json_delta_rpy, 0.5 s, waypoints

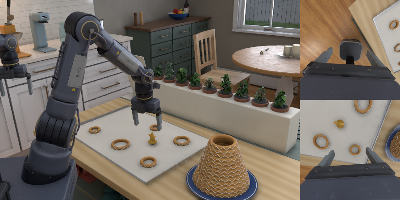R 273 -516 154, 7 -5 -100, -58 -82 0, 101. L 443 49 275, 0 0 -100, 0 -100 0, 110. Base. Camera -877 -462 728, 93 -5 -37, -8 -100 -4

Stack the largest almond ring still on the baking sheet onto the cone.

{"right": {"position": {"x": 106.8, "y": 124.8, "z": -98.9}, "rotation": {"roll": 2.8, "pitch": 3.4, "yaw": 0.1}}, "left": {"position": {"x": 0.2, "y": 0.3, "z": -0.1}, "rotation": {"roll": -0.1, "pitch": 0.0, "yaw": 0.0}}}
